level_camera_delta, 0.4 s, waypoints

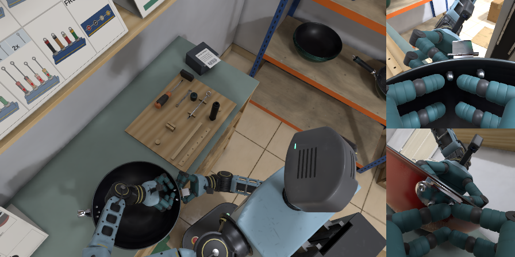R 17 1026 280, -93 -29 -23, -3 -57 82, 0, tips 19 -7 109, 19 8 109, -19 5 109, -19 -7 116. L 13 1028 267, 80 56 22, 22 8 -97, 12, tips 19 14 109, 19 -14 110, -19 -14 109, -19 13 109. Base. Camera 1090, 8 88 46, 100 -9 0

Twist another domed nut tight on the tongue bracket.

R500500500t500503498i500495496m500499499r500502499 L503500493465485488499t500501500i500500500m500500500r500500500 B500500500
